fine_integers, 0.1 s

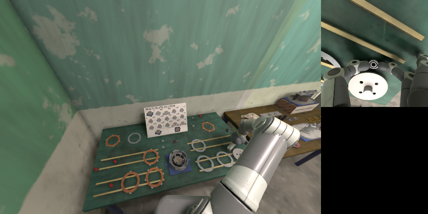R 563 -437 6, 1 -1 -100, 59 -81 1, 20, tips 0 -24 158, 30 115 164, 0 19 159, -30 115 165. Base. Camera 26 159 865, 78 2 -63, 3 -100 0
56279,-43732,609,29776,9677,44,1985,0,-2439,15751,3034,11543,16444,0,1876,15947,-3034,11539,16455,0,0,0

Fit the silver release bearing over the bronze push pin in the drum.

56186,-43370,1295,29870,9693,-2,420,0,-2180,15663,3034,10743,16947,0,1482,15790,-3034,10739,17008,0,0,4
